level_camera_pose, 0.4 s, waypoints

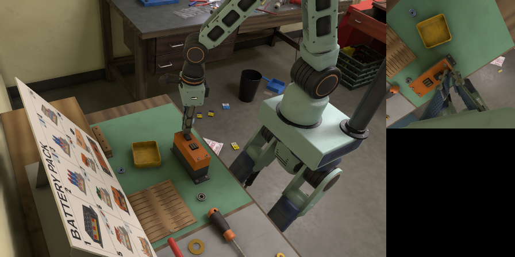R 51 683 763, 0 100 1, -17 -1 98, 8. Base. Camera 795, 7 67 74, 99 -11 0
R513671441500600501483499598008 B500500500

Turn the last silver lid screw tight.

R513671441500600501483499599023
